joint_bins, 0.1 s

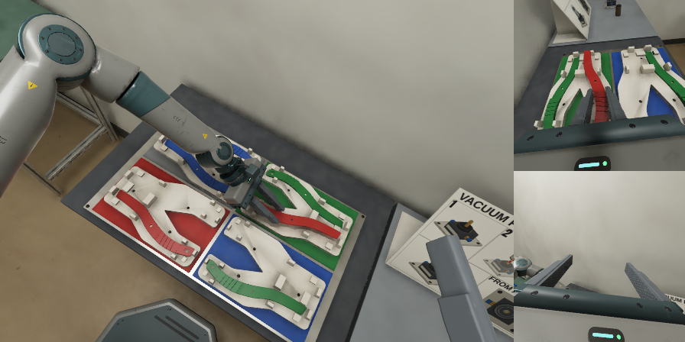R joints 69 59 9 139 -94 86 52, 457 -306 569, 87 50 -7, 47 -85 -24, 128. L joints 104 15 -133 100 3 7 -89, 600 -110 48, 6 -75 -66, -100 -9 1, 30. Torso joints 723. Base. Camera 290 -113 803, 46 14 -88, 49 -86 13

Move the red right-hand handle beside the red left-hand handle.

128 128 128 128 128 128 128 255 130 131 128 142 134 100 136 39 128 128 128 128
